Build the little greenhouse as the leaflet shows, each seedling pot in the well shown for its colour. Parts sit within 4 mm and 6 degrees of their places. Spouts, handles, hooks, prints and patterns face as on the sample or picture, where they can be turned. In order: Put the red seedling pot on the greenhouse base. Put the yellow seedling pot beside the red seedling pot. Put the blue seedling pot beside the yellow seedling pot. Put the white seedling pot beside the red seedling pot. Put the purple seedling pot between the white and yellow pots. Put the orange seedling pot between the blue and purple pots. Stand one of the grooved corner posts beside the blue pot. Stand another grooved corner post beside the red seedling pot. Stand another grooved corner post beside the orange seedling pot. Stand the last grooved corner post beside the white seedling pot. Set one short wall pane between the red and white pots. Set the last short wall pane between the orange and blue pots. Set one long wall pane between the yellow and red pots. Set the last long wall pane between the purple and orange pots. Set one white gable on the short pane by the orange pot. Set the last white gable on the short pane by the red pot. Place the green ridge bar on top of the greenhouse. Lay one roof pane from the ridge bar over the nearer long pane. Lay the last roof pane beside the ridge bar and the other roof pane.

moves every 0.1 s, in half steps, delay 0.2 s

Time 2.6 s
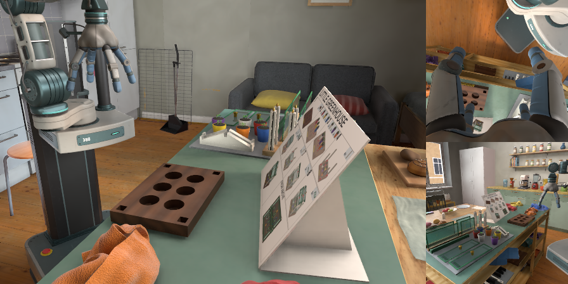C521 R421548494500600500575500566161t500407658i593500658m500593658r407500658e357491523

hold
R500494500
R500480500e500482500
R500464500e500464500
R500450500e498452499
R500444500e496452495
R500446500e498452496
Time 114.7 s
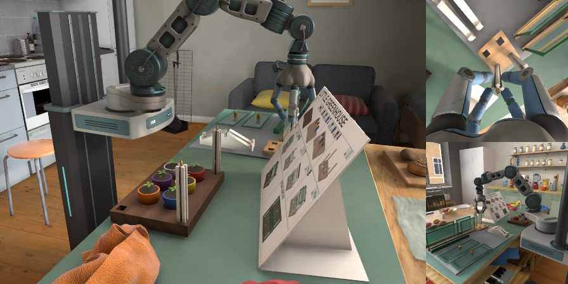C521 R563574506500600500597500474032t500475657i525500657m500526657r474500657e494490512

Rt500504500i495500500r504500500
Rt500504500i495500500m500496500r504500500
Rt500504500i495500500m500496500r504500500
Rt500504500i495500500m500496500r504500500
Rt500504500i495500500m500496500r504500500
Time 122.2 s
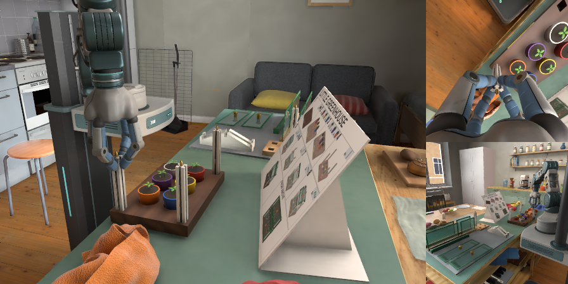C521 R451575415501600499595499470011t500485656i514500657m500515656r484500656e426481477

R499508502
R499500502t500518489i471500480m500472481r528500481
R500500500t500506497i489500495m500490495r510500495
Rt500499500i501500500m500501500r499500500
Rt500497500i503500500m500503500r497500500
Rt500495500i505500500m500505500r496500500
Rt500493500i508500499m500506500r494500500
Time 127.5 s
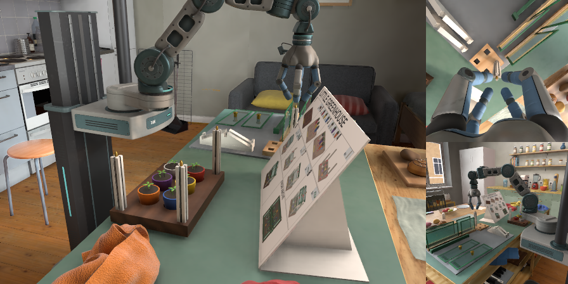C521 R569562520500600500596500472032t500475657i526500657m500525657r475500658e497488520

R499544502500502500500
R500550500500502500500
R498546499500502500500
R500534500
R499516502
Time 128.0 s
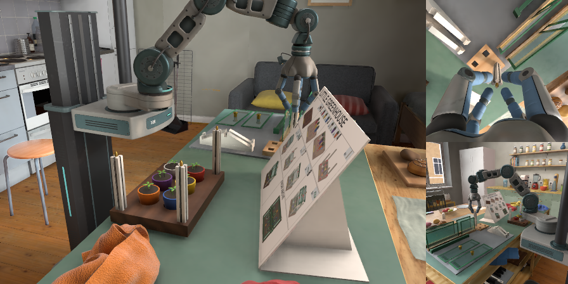C521 R569571520500600500595500470032t500475657i526500657m500525657r475500658e498489520

R500506500
hold
Rt500504500i496500500m500495500r505500500
hold
Rt500504500i496500500m500495500r505500500
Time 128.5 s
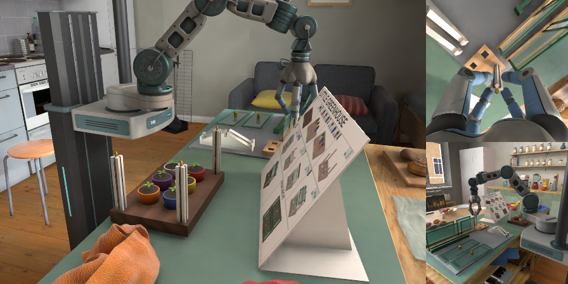C521 R569575520500600500595500470031t500475657i526500657m500525657r475500658e499490520

Rt500505500i495500500m500495500r505500500
Rm500495500r505500500
Rt500505500i495500500m500495500r505500500
Rt500505500i495500500m500495500r505500500
Rt500499500i495500500m500500499r501500500
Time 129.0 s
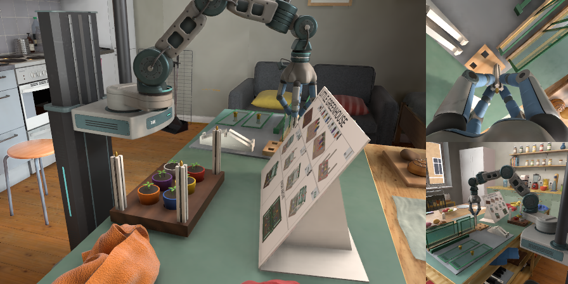C521 R569575520500600500595500470017t500482657i519500657m500518658r482500658e499490520

Rt500504498i493500497m500492496r508500496
Rt500513492i482500489m500480488r520500488
Rt500520488i472500481m500470481r531500480
Rt500521487i470500479m500469479r532500478
Rt500520488i471500480
Rt500519489
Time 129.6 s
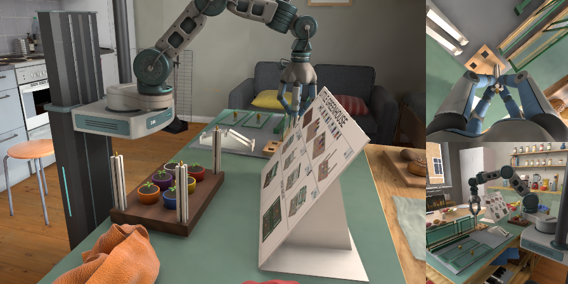C521 R569575520500600500595500470012t500484656i516500657m500516657r485500657e499490520

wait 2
R500486500
R500472500
R499460502
R497456500
R491454496
R481456489
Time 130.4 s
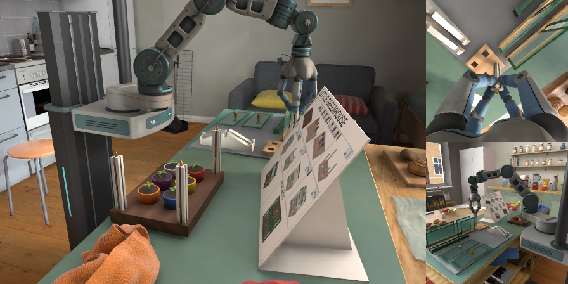C521 R569570520500600500595500470012t500485656i515500657m500515657r485500657e498489520

R459460478
R436468468
R417476461e421468469
R406482456e413470466
R401488452
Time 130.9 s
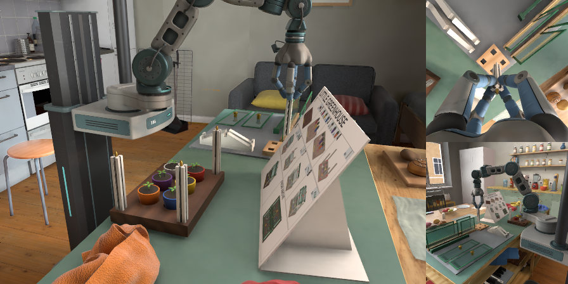C521 R563560517500600500595500470012t500485656i515500657m500515657r485500657e489483518

R403494453
R403498453
R402498451
R402498451
R403500453
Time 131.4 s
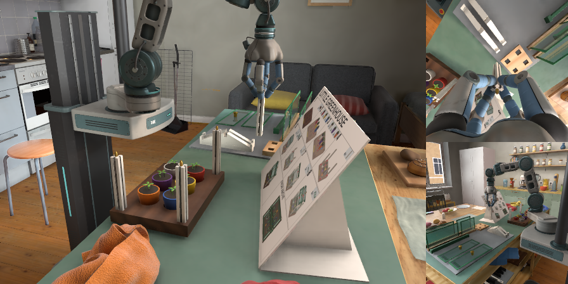C521 R536557504501600500595499470012t500485656i515500657m500515657r485500657e465476510

R403500453
R403500453
R403500453
R403500453
R403502453
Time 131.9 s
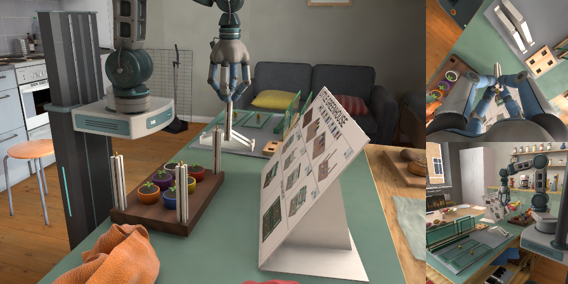C521 R510557492501600500595499470012t500485656i515500657m500515657r485500657e441473507

R404504452
R404510452
R406514453499500502500m499470480
R415522460e451500506
R432528467
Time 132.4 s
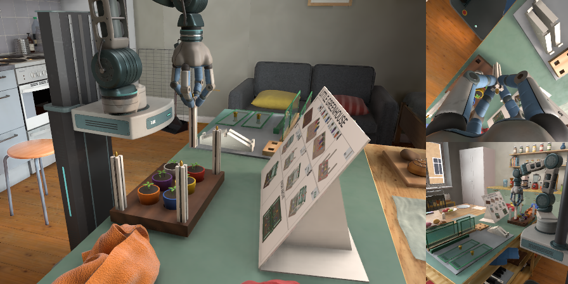C521 R484558479501600501595499470012t500485656i515500657m500515657r485500657e421473509

R457532478
R478528489
R492518497m499470480
Rm499470480
Rm499470480
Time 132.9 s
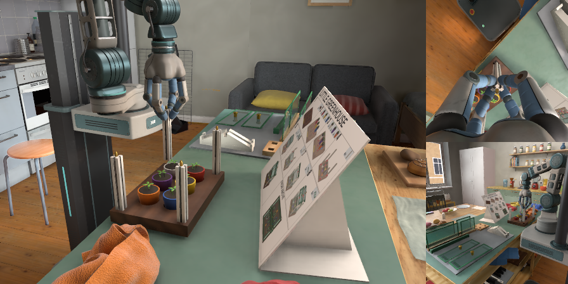C521 R469565472500600500595500470012t500485656i515500657m500515657r485500657e414473510

Rm499470480
Rm499470480
R500504500t500518490m498470480r532500478
R500512500500498500500m498470480
R500514500m498470480
R500512500m498470480
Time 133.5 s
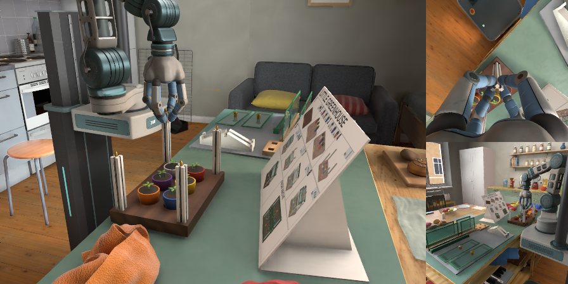C521 R469566472500600500595500470012t500485656i515500657m500515657r485500657e414473510

R500508500m498470481
R500506500m498470481
R500508500m498470481
R500512500i471500480m498470480
R499510502m498470480
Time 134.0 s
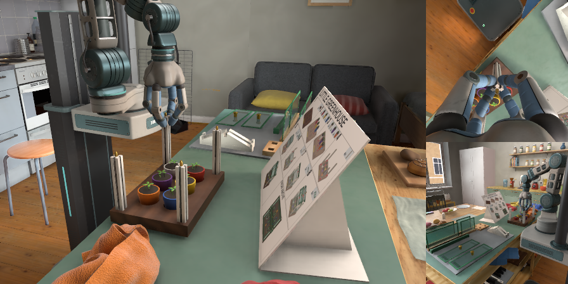C521 R469569472500600500596500471012t500485656i515500657m500515657r485500657e415473509

Rm498470480
R500506500m498470480
Rm498470480
Rm498470480
Rt499521488i467500476m498467477r535500474
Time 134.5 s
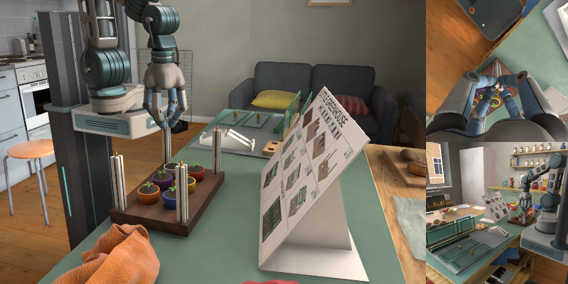C521 R469570472500600500596500471012t500485656i515500657m500515657r485500657e416473509

R499510502t499523486i465500473m498464473r538500471
R498516503498500499500i464500472m498463473r538500470
R498520503m498463473
R496520502498500499500m498463473
R496524502m498463473
R498526503m498463473
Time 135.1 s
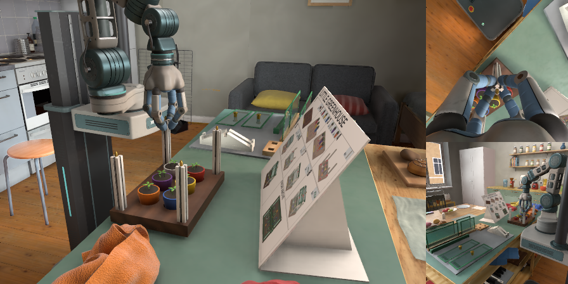C521 R469572472501600499596499471011t500485656i515500656m500515657r485500657e416473509

R499526502t499523486m498464473
R500524500t499523486m498464473e506500485
Rt500524484i465500473m500463472r537500471
hold
hold
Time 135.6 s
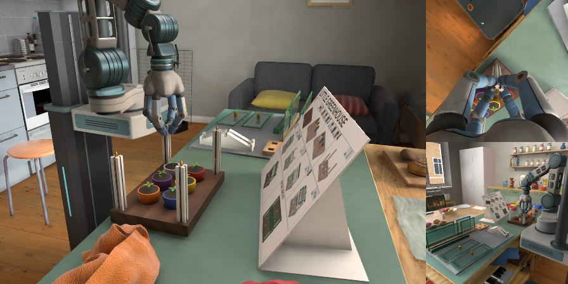C521 R468575472502600498596498471011t500485656i515500656m500515657r485500657e416473508

R499518502
hold
R499512502
R499502502
R499498502t500513493i481500489m500480488r521500488
Rt500501500i499500500m500499500r501500500
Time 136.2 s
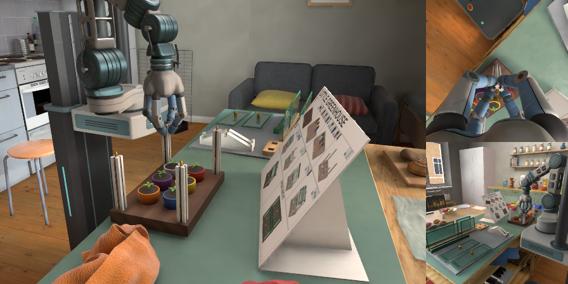C521 R468575472502600498596498471011t500485656i515500656m500515657r485500657e416473508

Rt500498500i502500500m500502500r498500500
Rt500496500i504500500m500504500r496500500
Rt500494499i506500499m500507499r493500499
Rt500492501i507500500m500507500r492500500
Rt500495501i505500501r495500500
